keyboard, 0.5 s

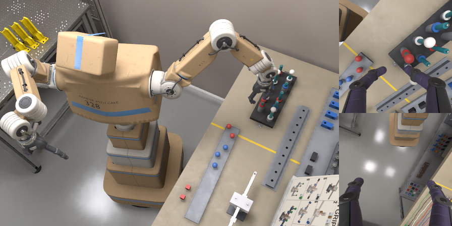R -547 1108 473, 0 100 0, 99 0 -14, 126, tips 0 -74 146, 0 74 147. L 301 1354 818, 1 100 0, 94 -1 35, 36, tips 0 26 145, 0 -26 147. Base. Camera 2365, -7 87 49, 100 8 0

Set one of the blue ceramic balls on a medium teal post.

L> a70 f28 s86 e6 x1
